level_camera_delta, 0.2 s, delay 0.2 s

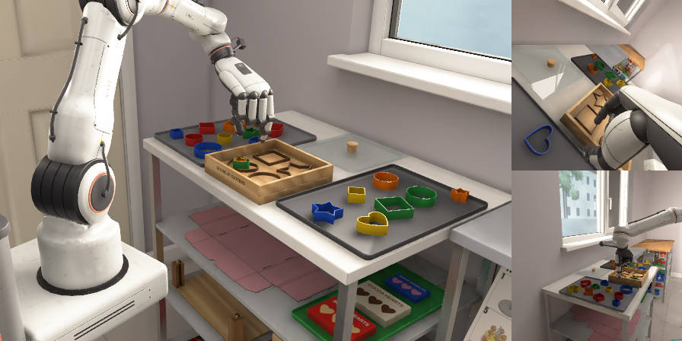R 1 459 1335, 0 100 -2, 76 -2 -65, 32, tips 21 30 176, 22 104 178, 9 62 105, -14 57 93, -31 56 84. Base. Camera 1391, 1 39 92, 100 -3 0

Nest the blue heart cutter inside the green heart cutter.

R513501547502452500501t500500500i500499500m500500500r500500500l500500500 B500500500
